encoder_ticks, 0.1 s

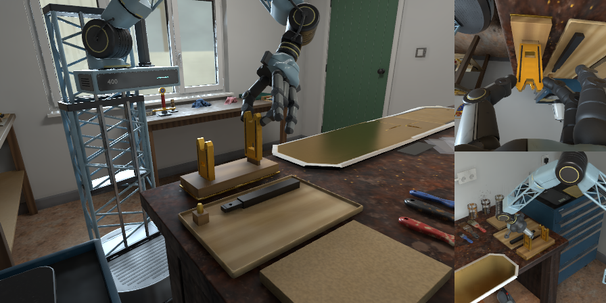R joints -33 48 -19 93 -22 60 42, 715 84 1059, -8 -59 -80, 99 -16 2, 49, tips 0 -38 175, 30 95 176, 0 34 178, -30 106 172. Torso joints 648. Camera 1173 -465 1203, -69 66 -32, 70 71 -4
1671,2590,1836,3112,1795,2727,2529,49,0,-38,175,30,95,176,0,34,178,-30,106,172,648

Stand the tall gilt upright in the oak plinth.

1671,2595,1836,3111,1796,2723,2531,35,0,-16,169,30,95,176,0,-1,166,-30,109,170,648
